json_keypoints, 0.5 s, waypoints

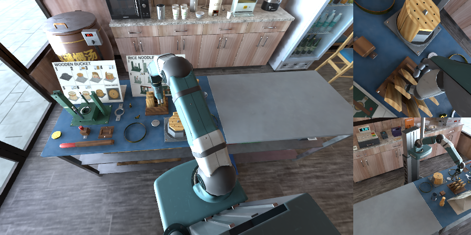R 683 28 124, 58 -16 -80, -77 21 -60, 13, tips 17 47 122, 22 73 99, 4 76 104. Base. Head -19 56. Camera 7 149 835, 53 -19 -83, -33 -94 0
{"arm": {"points": [612.9, 46.5, 219.7, 695.3, 24.4, 133.8, 670.1, 31.2, 114.1], "thumb": [17.3, 46.5, 121.9], "index": [22.4, 72.8, 99.3], "middle": [4.5, 75.7, 104.5]}, "base": [0.0, 0.0, 0.000], "head": [-0.337, 0.970]}

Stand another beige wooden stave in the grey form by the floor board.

{"arm": {"points": [612.8, 47.4, 193.3, 695.4, 25.4, 107.4, 669.8, 32.2, 87.4], "thumb": [17.1, 46.6, 121.9], "index": [22.4, 72.5, 99.2], "middle": [4.5, 75.6, 104.5]}, "head": [-0.336, 0.971]}
